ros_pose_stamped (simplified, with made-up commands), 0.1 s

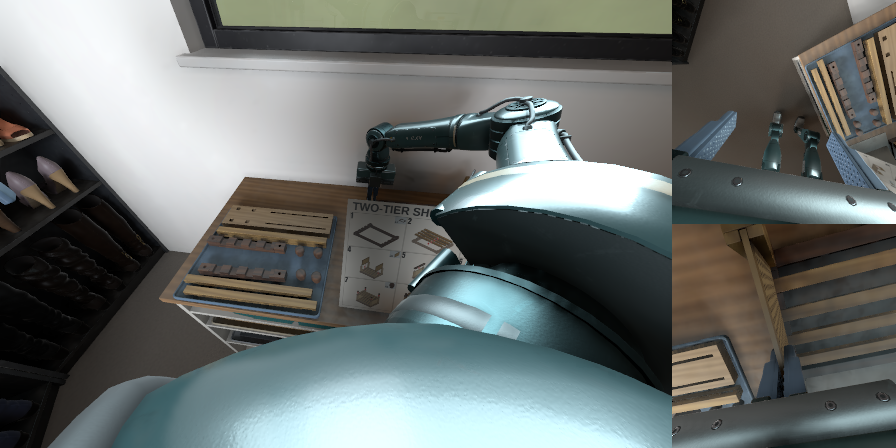R 433 -523 127, 0 0 -100, -76 -64 0, 3. L 526 169 436, 0 0 -100, 0 -100 0, 110. Base. Head -42 47. Camera 88 -53 611, 51 -46 -73, -67 -74 0
right_pose: {position: {x: 0.4331, y: -0.5231, z: 0.1273}, orientation: {x: 0.907, y: -0.421, z: 0.000, w: 0.001}}
right_gripper: {position: 0.0033}
left_pose: {position: {x: 0.5263, y: 0.1692, z: 0.4357}, orientation: {x: 1.000, y: 0.000, z: 0.000, w: 0.000}}
left_gripper: {position: 0.1100}
base: {forward: 0.0000, left: 0.0000, turn_left: 0.000}
head: {pan: -0.733, tilt: 0.820}

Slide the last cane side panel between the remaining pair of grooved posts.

right_pose: {position: {x: 0.4331, y: -0.5231, z: 0.1263}, orientation: {x: 0.905, y: -0.425, z: 0.000, w: 0.001}}
right_gripper: {position: 0.0203}
left_pose: {position: {x: 0.5264, y: 0.1692, z: 0.4359}, orientation: {x: 1.000, y: 0.000, z: 0.000, w: 0.000}}
base: {forward: 0.0002, left: 0.0002, turn_left: 0.000}
